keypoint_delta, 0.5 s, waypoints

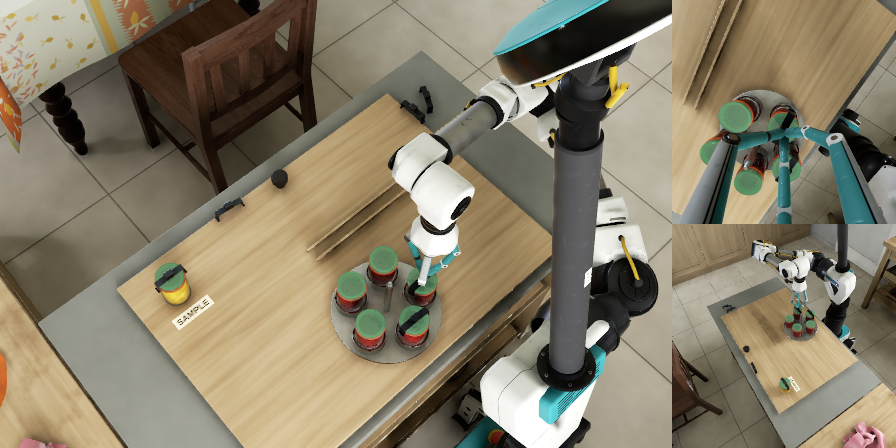R 168 1321 620, 0 100 0, 67 0 -74, 0, tips 0 -5 200, 6 4 200, -5 4 201. Base. Camera 1461, 0 88 48, 100 0 0

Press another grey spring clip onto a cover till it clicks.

R500521499497499504503499498t500506497i494496497m508494496 B500500500
